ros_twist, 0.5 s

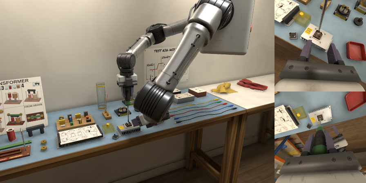R 434 143 1035, 0 0 -100, -72 -69 0, 29. L 366 160 902, 80 -29 -53, -34 -94 0, 47. Base. Camera -58 1043 1398, 41 -85 -32, -90 -43 -2

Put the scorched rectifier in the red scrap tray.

right_twist: {linear: {x: -0.003, y: 0.002, z: 0.000}, angular: {x: 0.00, y: 0.00, z: -2.04}}
right_gripper: {position: 0.000}
left_twist: {linear: {x: 0.000, y: 0.000, z: 0.000}, angular: {x: 0.00, y: 0.00, z: 0.00}}
left_gripper: {position: 0.047}
cmd_vel: {linear: {x: 0.000, y: 0.000}, angular: {z: 0.000}}
